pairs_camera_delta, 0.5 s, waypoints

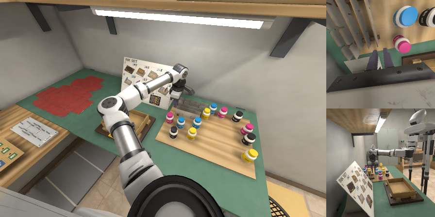R 82 -27 741, -1 70 71, -39 65 -65, 17. Base. Head 14 46. Camera 623, 0 -70 -72

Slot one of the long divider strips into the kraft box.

position x=+141 y=-22 z=+39 rotation rx=+0.2 ry=+0.0 rz=-0.6 | base forward=+0 left=+0 turn_left=+0.0
